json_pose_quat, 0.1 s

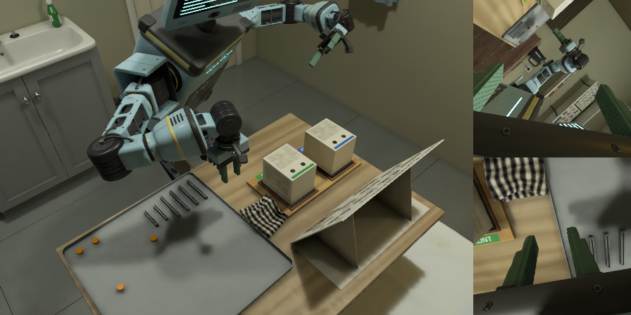R 420 -355 170, 1 1 -100, -34 -94 -1, 36. L 451 244 255, -4 -98 -20, 55 -19 81, 110. Base. Camera 875 -1040 1029, -38 61 -69, 86 50 -4
{"right": {"position": [0.420, -0.355, 0.170], "rotation": [0.004, -0.985, 0.171, -0.004], "gripper": 0.036}, "left": {"position": [0.451, 0.244, 0.255], "rotation": [0.601, 0.746, 0.212, -0.196], "gripper": 0.110}, "base": [0.000, 0.000, 0.000]}

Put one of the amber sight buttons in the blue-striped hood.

{"right": {"position": [0.382, -0.408, 0.148], "rotation": [0.002, -0.986, 0.169, 0.000]}, "left": {"position": [0.451, 0.243, 0.255]}}
